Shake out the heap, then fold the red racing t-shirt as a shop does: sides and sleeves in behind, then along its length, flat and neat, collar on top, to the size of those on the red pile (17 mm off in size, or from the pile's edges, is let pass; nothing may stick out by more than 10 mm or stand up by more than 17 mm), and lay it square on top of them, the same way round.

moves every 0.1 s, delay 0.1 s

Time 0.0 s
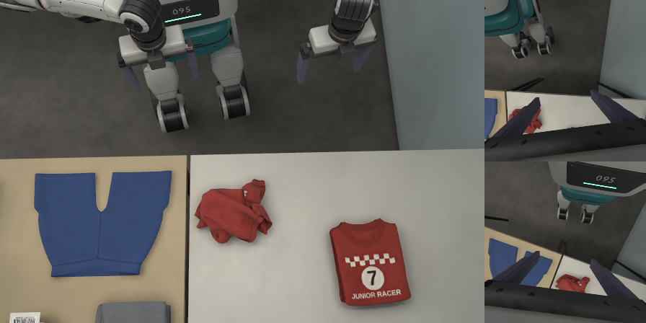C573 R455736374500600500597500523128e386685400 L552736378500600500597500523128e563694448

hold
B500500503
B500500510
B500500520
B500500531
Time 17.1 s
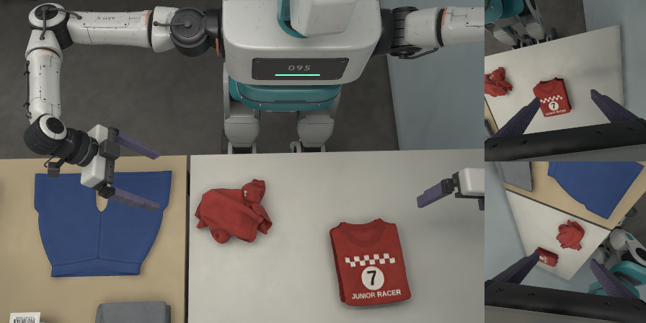C573 R451743313564575485490527596128e394711395 L616736298489599495599511495128e654672370

L509503509496504509500e517516523
L507505510495505511500e517520523
L503507509494507512500e517524523
L498508509493508513500e516529521
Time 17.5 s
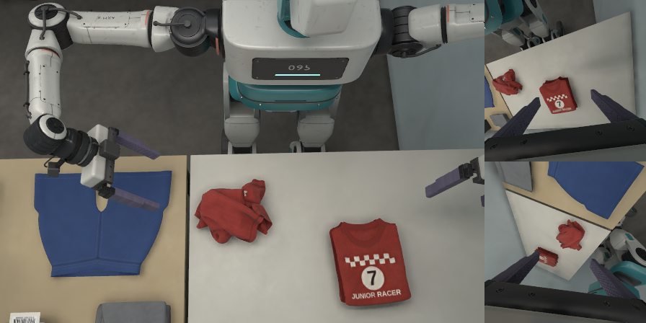C573 R451744313564575485490527596128e394711395 L619738302472595489595527486128e662681381

L491508508493510514500e516534518
L484508507491512515500e514537514
L477509505490514516500e512540511
L470508503488515517500e509543505
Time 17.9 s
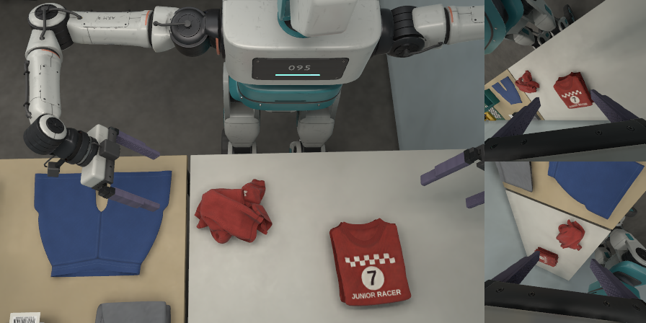C573 R451744313564575485490527596128e394711395 L612742305448583483582545464128e668698388

L467507501488516516500
L467509499487518514500
L468513496486519511500e498552481
L465515493486520509500e493549472
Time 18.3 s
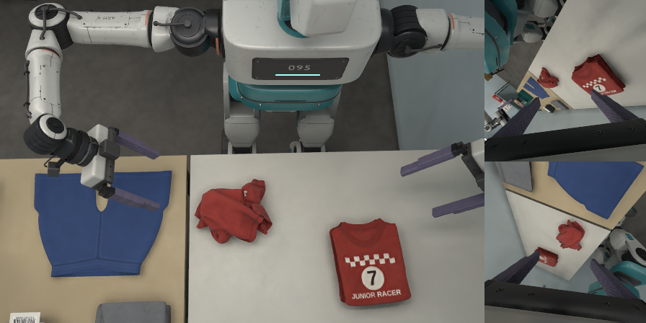C573 R451744313564575485490527596128e394711395 L597747305427566486557550435128e669720384

L458514492485522507500e488543465
L451512494484524506500e484538462
L445509496483526505500e479531456
L441507500483527503500e474523452
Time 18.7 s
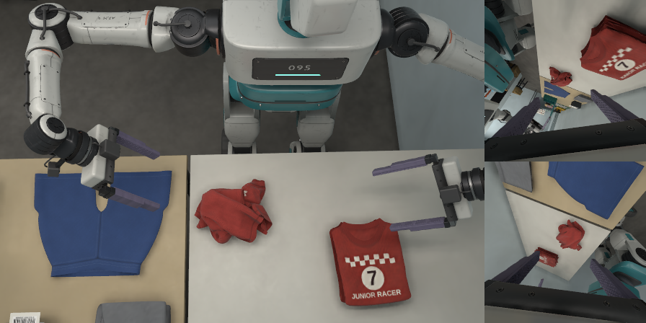C573 R451744313564575485490527596128e394711395 L576752302418557501523534409128e662737366

L438504504482528501500e470515450
L438502508480530500500e467507450
L439502512479530499500e464498450
L442502516479530497500e462492453
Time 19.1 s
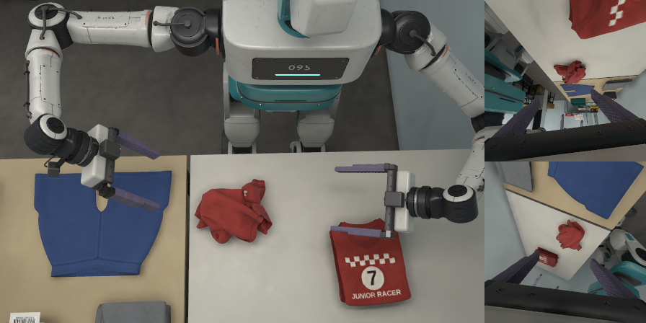C573 R451744313564575485490527596128e394711395 L548753306423560521477506403128e647741343

L447503519479530496500e459486456
L453505520479530495500e459479461
L460507520479530493500e458474465
L466509519479529492500e460472471
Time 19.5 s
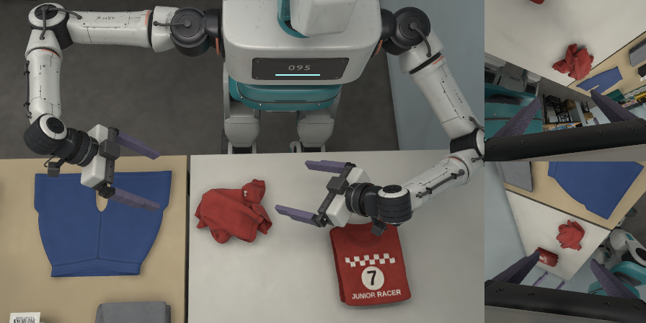C573 R451744313564575485490527596128e394711395 L527756315443575533434481427128e628732325

L472511517480527492500e462470477
L479512514481525491500e463469482
L484513511482524490500e463468486
L488513508483522490500e466471490
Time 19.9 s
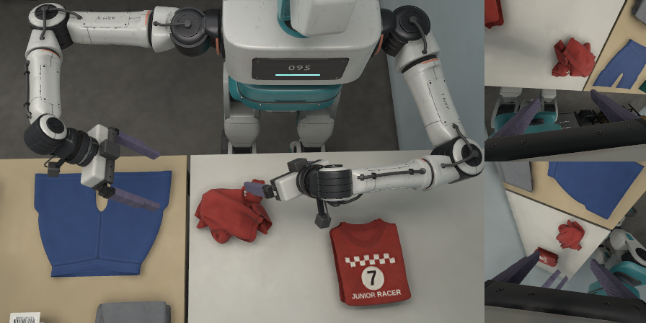C573 R451744313564575485490527596128e394711395 L516761321467591526409477467128e610718316

L492512504485520490500e469474494
L496510501486518490500e473473497
L498509500488515491500e475477499
L500507498489513492500e479480501
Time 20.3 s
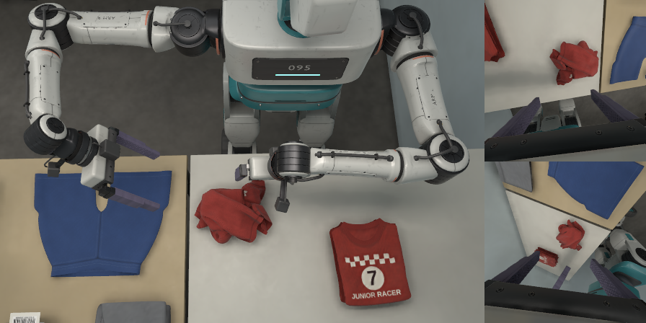C573 R451744313564575485490527596128e394711395 L514766322488599512401488498128e597707315

L501506497491511493500e482485501
L501504497493509494500e486489501
L500503498495506495500e487489502
L500503498496504497500
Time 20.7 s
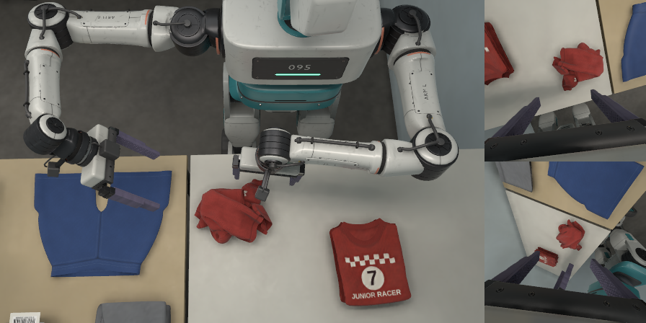C573 R451744313564575485490527596128e394711395 L514768321499600502401499513128e590701315

L500501499498502499500
hold
R500500500
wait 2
L500504500500500500492
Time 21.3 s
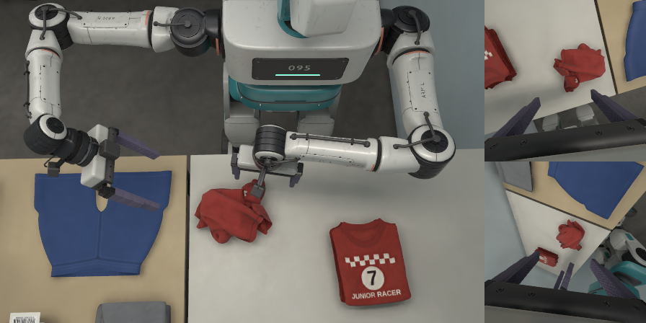C573 R451744313564575485490527596128e394712395 L514769321500600500401500515128e589700315

L500510500500500500474
L499517500
L498521500500500500460
L499526500500500500462
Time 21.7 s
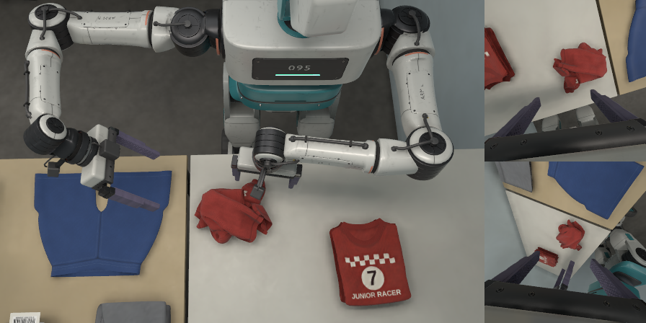C573 R451744313564575485490527596128e394712395 L514774321500600500401500515105e589704315

L499529500500500500460
L499531500e496513499
L498531500500500500492
L499530500
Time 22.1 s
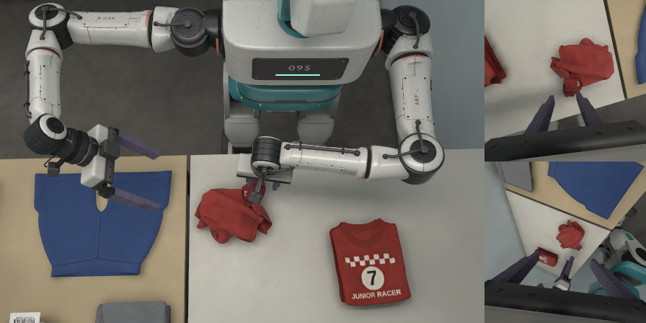C573 R451744313564575485490527596128e394711395 L514787321500600500401500515049e587710314

L499530500
L499530500
L499530500
L499527500
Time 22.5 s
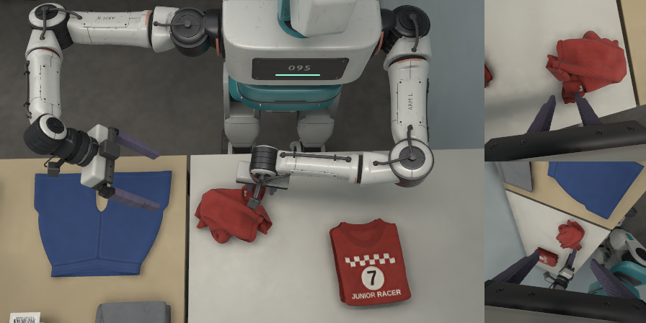C573 R451744313564575485490527596128e394711395 L513801321500600500401500515049e586718314

L500523500500500500497
L500518500
L500512500
L501508500500500500500
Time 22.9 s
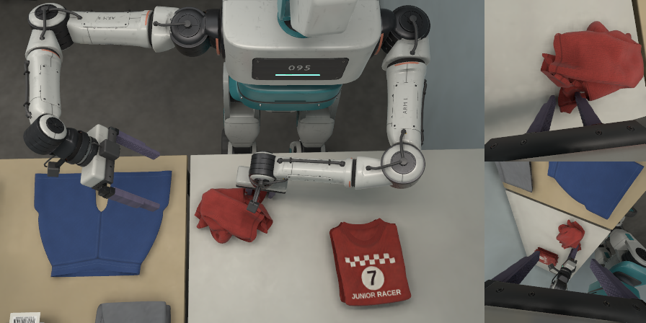C573 R451743313564575485490527596128e394711395 L513809321500600500401500516049e585722315

L502508500500500499490
hold
L504507500501500497497
hold
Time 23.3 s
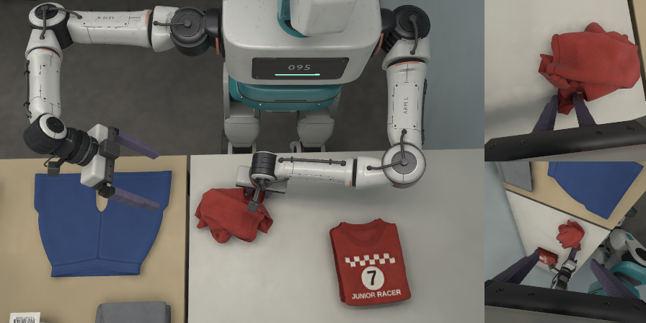C573 R451744313564575485490527596128e394711395 L512810321498600499401498516035e586723315

L505507500500499497490
Le497498500
L505507500501500497497
hold
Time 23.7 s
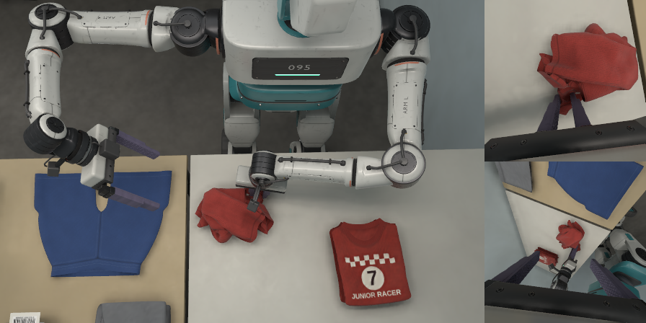C573 R451744313564575485490527596128e394712395 L512810321498600499401498516024e585722315

L505507500501500498490
L505508500500499498490
L505508500500499497495
hold
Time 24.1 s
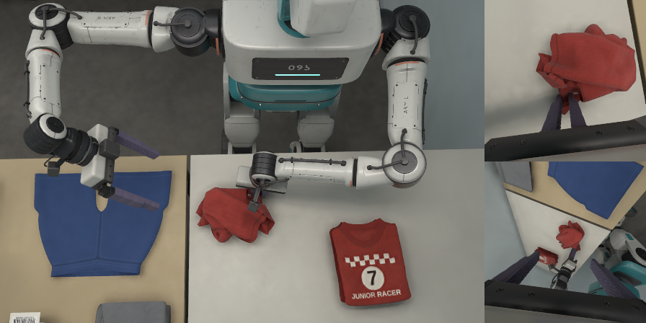C573 R451743313564575485490527596128e394712395 L512810321497600499401498515014e585722315

L505507500501500497493
L505508500501500498493
L504508500
hold
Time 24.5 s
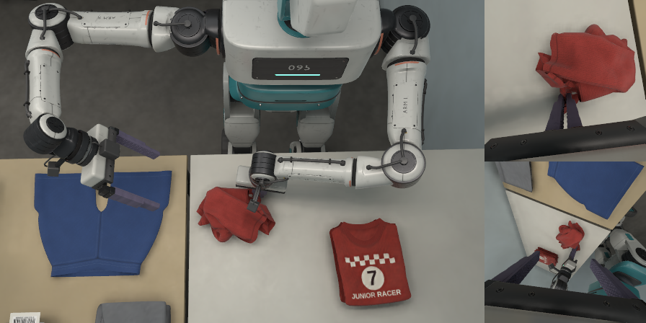C573 R451744313564575485490527596128e394712395 L512809321498600500401498516007e585722315

hold
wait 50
L504502500
L504495500501499498500
L502484500500498498500
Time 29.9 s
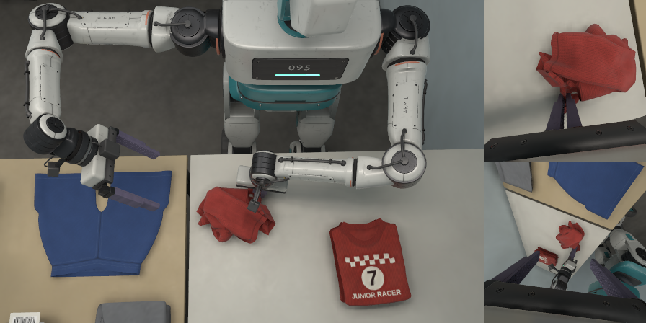C573 R451744313564575485490527596128e394712395 L513808321499600500401499515006e586721315

L501474500500497499490
L500467500500497500500
L501463499500497500500
L501462500500497499500
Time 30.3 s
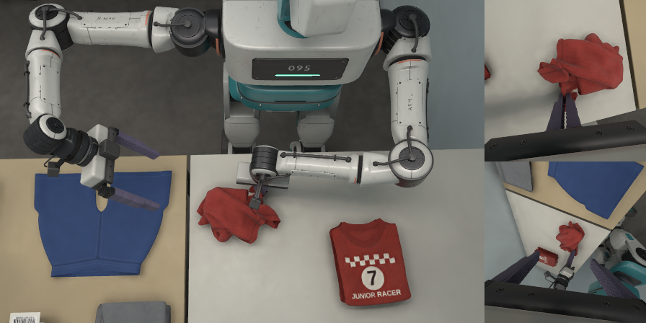C573 R451743313564575485490527596128e394712394 L513795320500600500401500511005e587714314

L500463500501496500500e501477501
L500463500501494501500e506479501
L501463500500492502500e509483501
L501464499500489504500e510482502
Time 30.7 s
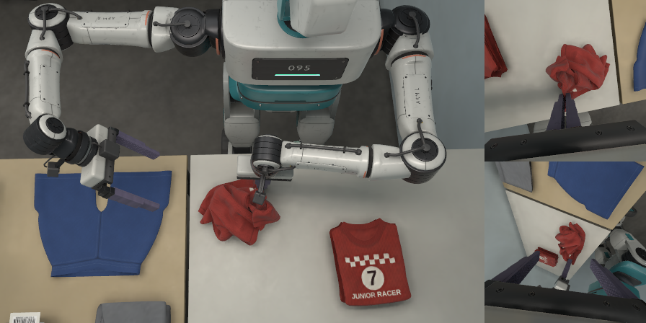C573 R451743313564575485490527596128e394711395 L513778321498600500400498502005e589705315

L501464497501487505500
L501464496501486505500
L501464495500485505500
L502464494500485505500
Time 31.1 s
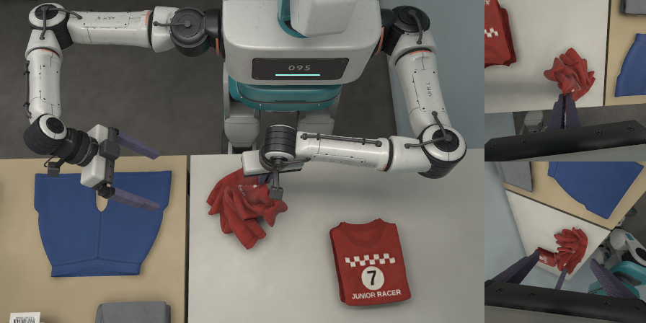C573 R451744313564575485490527596128e394711395 L514761319490600499402490480005e595698316

L502464493501486505500
L502465493501486505500e511482506
L502465492500486505500
L502465493500486505500
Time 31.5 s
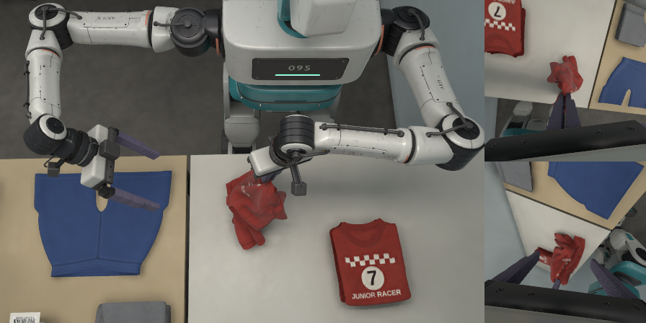C573 R451744313564575485490527596128e394711395 L515745316483598497410483460005e601690318

L502466493500485505500
L502468493500485505500
L502468493501486505500
L501469494501487506500
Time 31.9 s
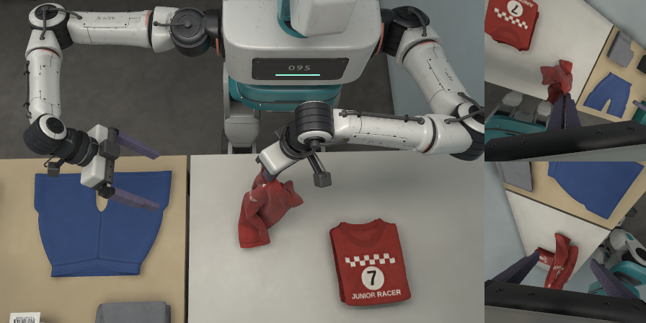C573 R451744313564575485490527596128e394711395 L516730313476597493423477441005e604685321

L501470495502487507500e510488507
L502471495503488508500e513490507
L502471496504489509500e513494506
L501472496504489510500
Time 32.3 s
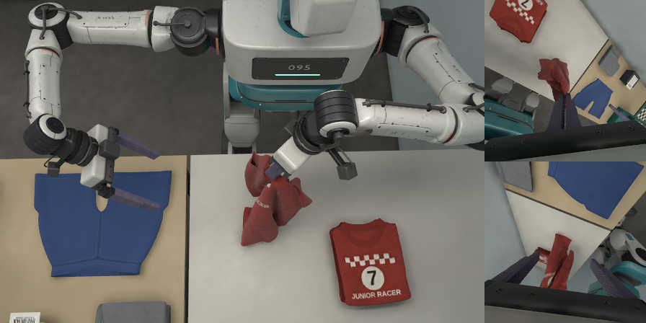C573 R451744313564575485490527596128e394711395 L516717311466594492439471426005e609680324

L501472496504488510500
L501472495504488510500
L501473496503489510500
L502473496503489509500
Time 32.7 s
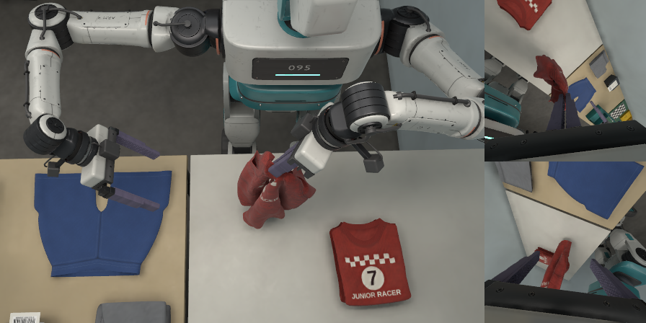C573 R451744313564575485490527596128e394711395 L517704309453588490458468415005e614679326

L502474496504489509500e510494507
L501474496504489510500e511495507
L501475496504489510500e510495507
L501475496504489510500
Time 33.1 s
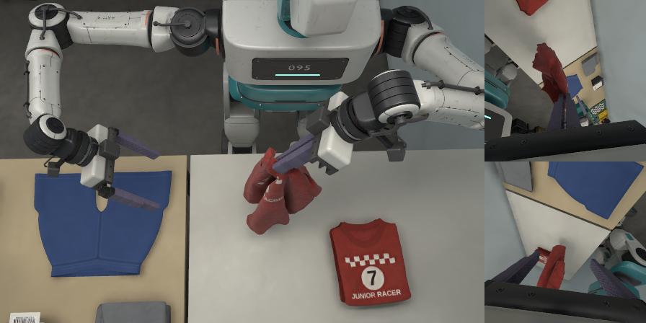C573 R451744313564575485490527596128e394711395 L518693307443581486478468408005e619677329

L501476496504489510500
L501476496504489510500
L501477497504489509500
L501480497503489508500
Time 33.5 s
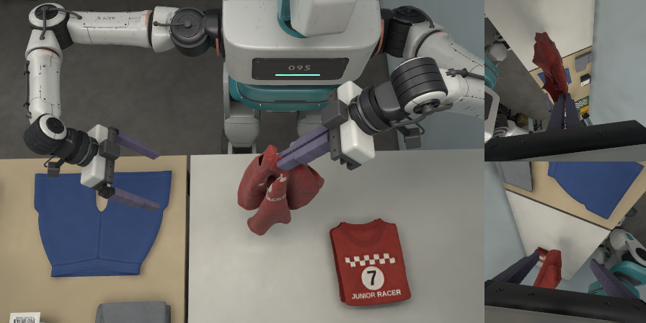C573 R451744313564575485490527596128e394711395 L518682305435573481498473404005e622676332

L501484498502491507500
L501488499502494506500
L501492499502496504500
L500496499501498502500
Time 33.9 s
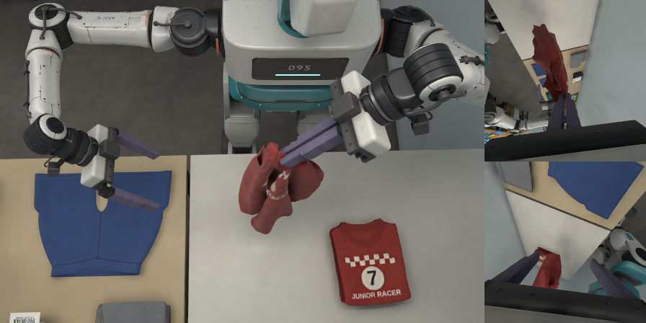C573 R451744313564575485490527596128e394711395 L519677305431568476511477403005e625675333

L500498499500499501500
hold
L500500500
hold
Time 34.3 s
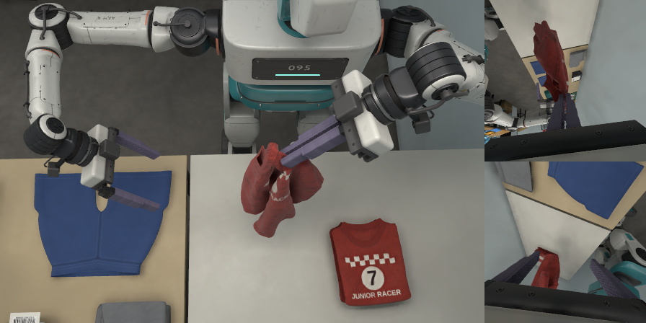C573 R451744313564575485490527596128e394711395 L519676304430567475512477403005e625675333

hold
hold
hold
hold
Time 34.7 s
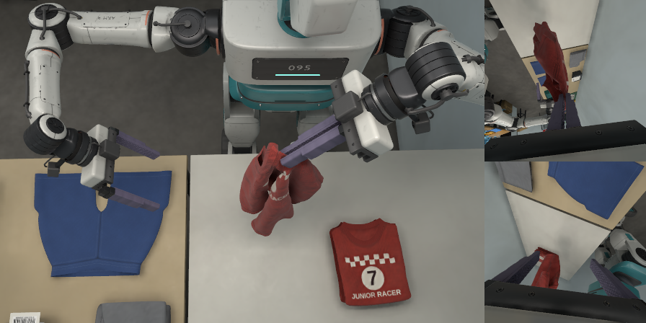C573 R451744313564575485490527596128e394711395 L519676304430567475511477403005e625675333

hold
hold
hold
hold
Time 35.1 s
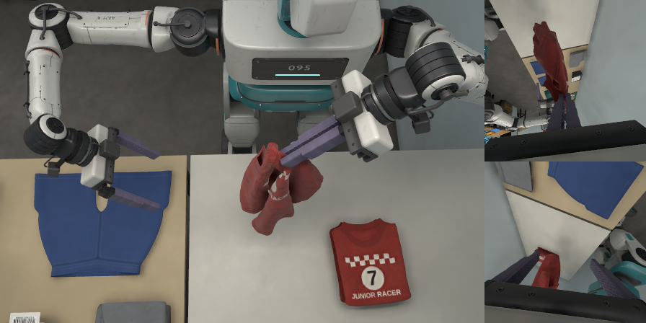C573 R451744313564575485490527596128e394711395 L518676304430567476511477403005e625675333

hold
hold
hold
R503496499501500498497
R507491498503500496500
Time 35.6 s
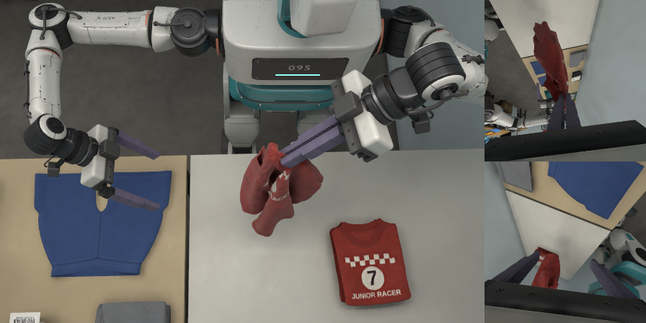C573 R451743313565575486491527596128e394712394 L518676304430567476511477403005e625675333

R512485497504500494500 L500500500
R516480496505501491484
R518476495506501489500
R520474494507500488490
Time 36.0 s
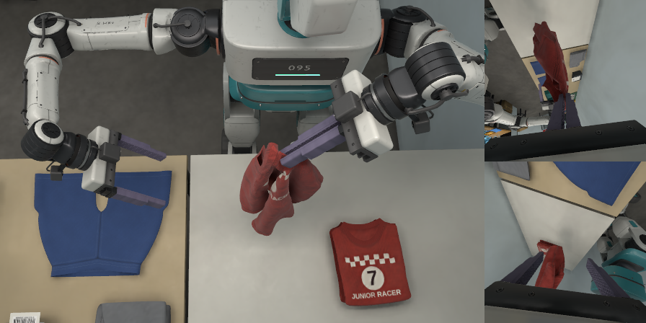C573 R458734311574567491494520598109e394713388 L518676305430567475511477403005e625675333

R522473494507500488500
R522472494507500488491
R522472494507500488500
R521472494507500488493
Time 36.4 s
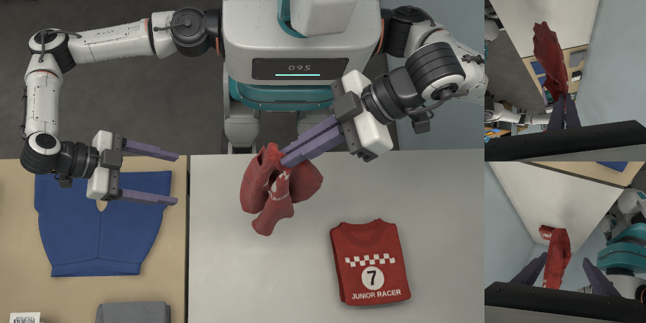C573 R467722308585553498497510599090e395715378 L518676305430567475511477403005e625675333

R519475495507500489500
R517479495506500490497
R513484496504500492500
R508489498503501495500
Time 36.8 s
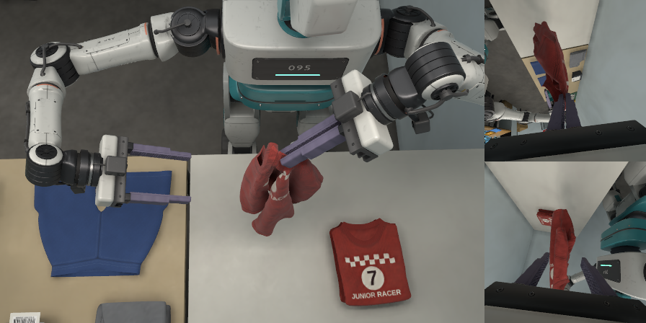C573 R475713306592540502497501600080e397716372 L519676304430567475511477403005e625675333

R504494499
R501498500500500499500
R500500500
hold
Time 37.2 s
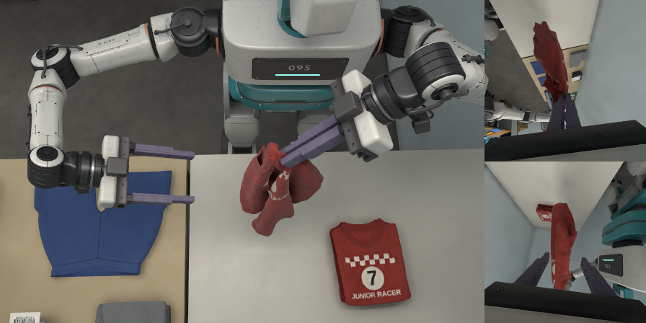C573 R476711306593538502498500600080e397716372 L518676304430567476511477403005e625675333

L500500500500499500500
R501501498499500499500 L501501499500498500500
R502502495498500499500 L501501497500496500500
R504503493497501499500 L502502495500493500500
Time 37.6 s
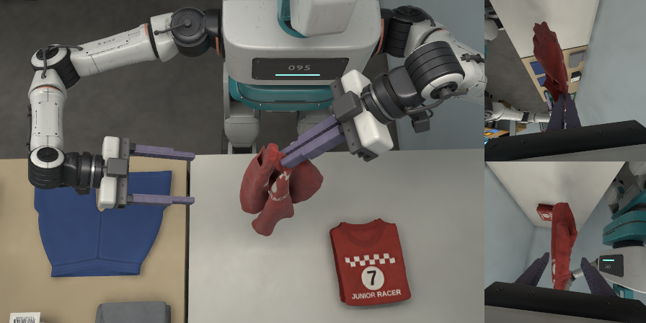C573 R476711305593537501498501600080e397717371 L519676304431568473515477404005e625675334

R505503491496501498497 L502503494500490500500
R505503489495501497500 L503503493500488500500e503491508
R506504487495501497500 L503504492500487500500e502490509
R507505487495501498500 L504504491500487500500e501492507
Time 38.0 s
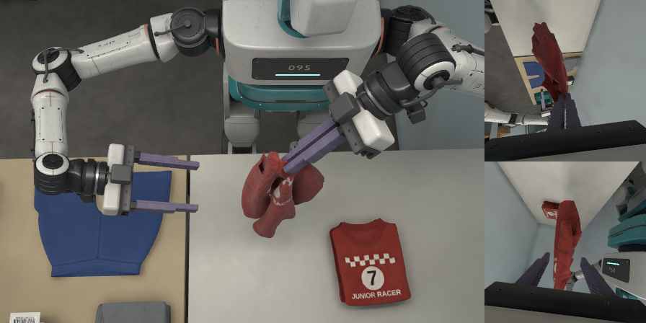C573 R479713300594533498500508600077e397718370 L520678301437568462531477408005e626671337

R507505487494501498500 L504504491500487500500e499492506
R506504487494501497500 L504504491500487500500e498491506
R506504487494501497500 L503505492500487500500
R506504487495501497497e501501497 L503504492500486500500
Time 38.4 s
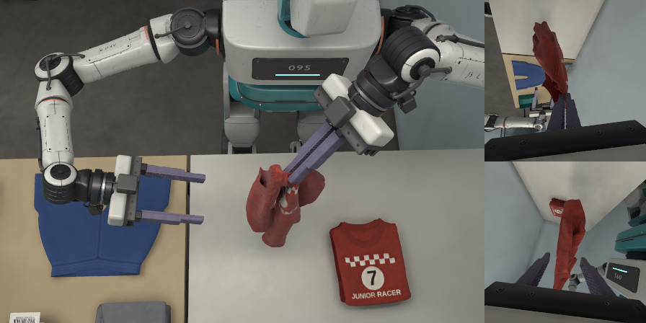C573 R482715295596529494501517598077e398720367 L521680297446568450549477416005e625668339

R507505487495501497500 L504504491500486500500
R506504487494501497500 L504504491499487500500
R506504486494501497496 L504504491499487500500
R507504487495501497500 L503504492500487500500
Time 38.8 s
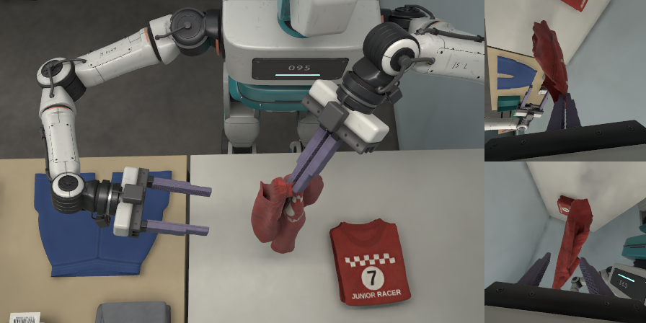C573 R485717289597524491503526597073e399721365 L523682293457567440565477428005e622664341

R507504487495502497500 L503504492500487499500
R506504487494502497500 L503504491500487500500
R506505487494501497500 L504505491500486500500
R507505487495501497500e506512491 L504504491500486500500e486489505
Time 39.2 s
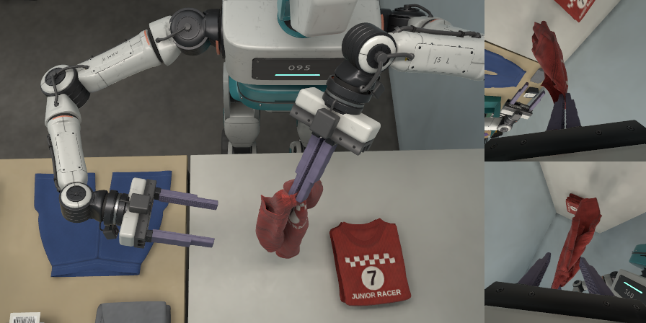C573 R488719283597518487506534594073e401724362 L525684289470567432578477442005e616660342

R507504487495501498497e507516491 L504504492500487500500
R505504488495501498500e507514491 L503503493500489500500
R505503490496501498500e505511495 L503503494500490500500
R504503493497501498500e504509496 L502502495500492500500
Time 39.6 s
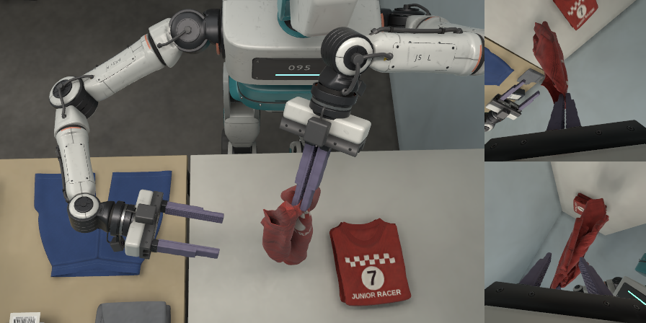C573 R490721277598514485509540591070e404730358 L526686286483568428587477457005e610656343

R503502495498500499500e504507496 L501501497500495500500
R501500497499500499500 L501501498500497500500
R500500499
hold
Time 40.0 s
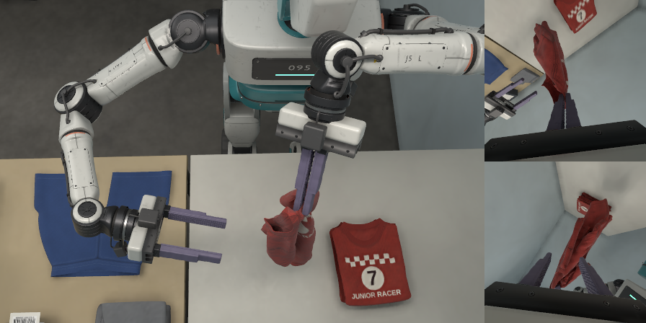C573 R491721276598512484510542590070e405732357 L526686284487568428590477462005e608656344

hold
hold
hold
hold
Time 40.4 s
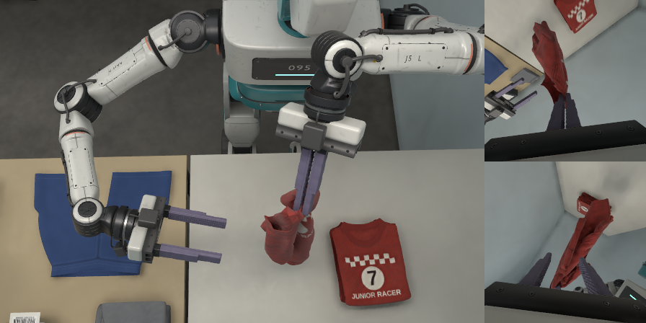C573 R491721276598512484510542590070e405732357 L526686285487568428590477462005e608656344

hold
hold
hold
hold
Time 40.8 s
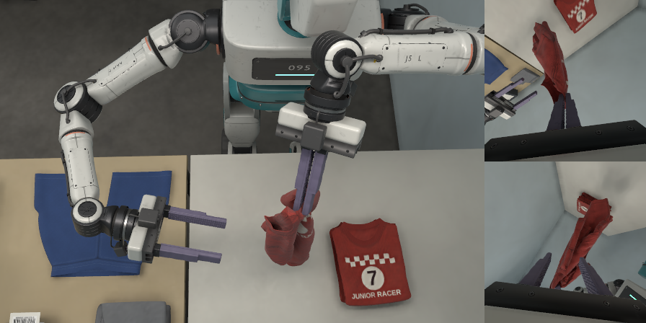C573 R491721276598512484510542590070e405732357 L526686285487568428589477462005e608656343

hold
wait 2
R501500500500500500497
R504500501501500500500
R508501502503500499500e503507498
